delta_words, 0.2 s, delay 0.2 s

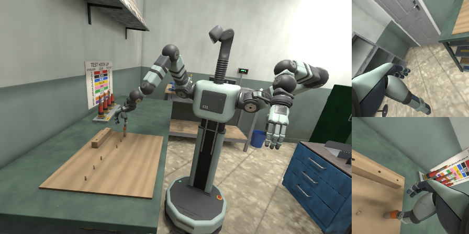R -271 371 830, 0 100 -1, -86 1 51, 47, tips 11 9 104, 20 68 105, 5 69 105, -8 34 55. L 338 213 478, 0 100 0, 41 0 91, 81, tips 13 10 103, 18 -89 104, 3 -89 105, -11 -90 102. Base. Camera 455, 4 34 94, 99 -11 0

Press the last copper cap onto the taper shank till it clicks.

R right 1 down 6 tipaway 1 close 2t503502500i500500500m500500500r500500499 L left 2 near 1 tipaway 0 B500500500
